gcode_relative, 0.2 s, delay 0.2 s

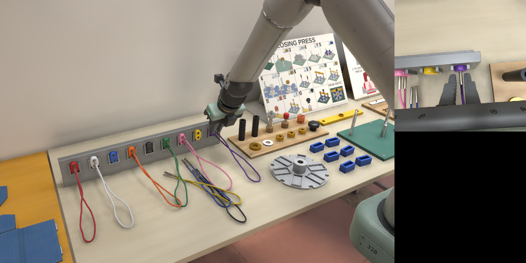R 174 -581 83, 0 -50 -87, -100 0 0, 13. Camera 663 232 606, -40 -77 -49, -89 46 0

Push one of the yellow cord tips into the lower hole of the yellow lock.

G91 G1 X28.3 Y13.8 Z14.7 A0.0 B0.0 C8.2 S12.5
